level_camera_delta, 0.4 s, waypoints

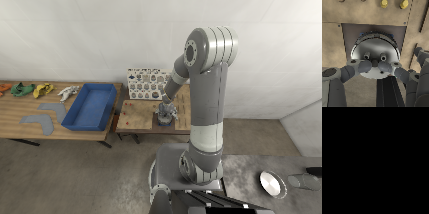R 35 782 428, -4 100 1, 100 4 -3, 12, tips 0 -20 158, 30 94 176, 0 16 160, -30 94 176. Camera 875, 0 84 55, 100 0 0

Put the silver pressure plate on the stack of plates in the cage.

R500500500500500499503t500497500i500501500m500502500r500500500
